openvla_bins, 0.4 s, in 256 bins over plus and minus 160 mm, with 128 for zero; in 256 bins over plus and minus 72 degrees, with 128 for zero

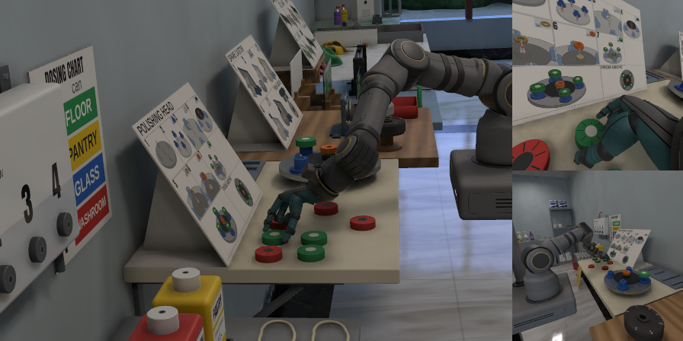R 39 117 1634, -44 90 -4, -49 -20 85, 41, tips 13 3 105, 13 76 106, 5 37 62. Base. Camera 581, -6 -96 -27

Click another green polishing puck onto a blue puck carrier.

127 130 128 128 128 128 135 128 130 128 128 126 128 128 128 128 128 128 128
